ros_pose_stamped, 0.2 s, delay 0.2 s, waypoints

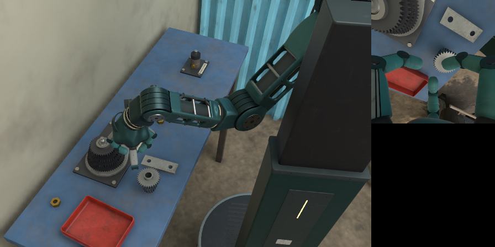R -107 475 122, 0 1 -100, -25 -97 -1, 35, tips 0 -27 135, 22 12 134, -22 12 135. Base. Camera -676 301 897, 68 4 -74, 9 -100 3
pose: {position: {x: -0.1074, y: 0.4755, z: 0.1217}, orientation: {x: -0.992, y: 0.127, z: 0.000, w: 0.003}}
gripper: {position: 0.0346}
thumb: {thumb_x: 0.0000, thumb_y: -0.0271, thumb_z: 0.1352}
index: {index_x: 0.0215, index_y: 0.0124, index_z: 0.1344}
middle: {middle_x: -0.0216, middle_y: 0.0125, middle_z: 0.1347}
base: {forward: 0.0000, left: 0.0000, turn_left: 0.000}

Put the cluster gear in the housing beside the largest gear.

pose: {position: {x: -0.1264, y: 0.4418, z: 0.0966}, orientation: {x: -0.994, y: 0.106, z: 0.003, w: 0.000}}
gripper: {position: 0.0352}
thumb: {thumb_x: 0.0000, thumb_y: -0.0271, thumb_z: 0.1362}
index: {index_x: 0.0235, index_y: 0.0134, index_z: 0.1364}
middle: {middle_x: -0.0236, middle_y: 0.0135, middle_z: 0.1367}
base: {forward: 0.0003, left: 0.0000, turn_left: -0.001}
